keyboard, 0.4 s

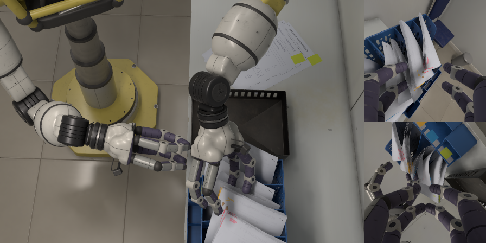R -5 1506 585, 97 17 -16, -3 76 65, 21, tips 30 -23 235, 29 24 235, -29 10 233, -29 -10 233. L 123 1477 447, 16 76 -63, -71 -36 -61, 97, tips 29 61 235, 29 -61 234, -29 -62 234, -29 61 234. Camera 2491, 0 91 42, 100 0 0

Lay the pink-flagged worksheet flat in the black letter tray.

R> d18 s5 k7 j3
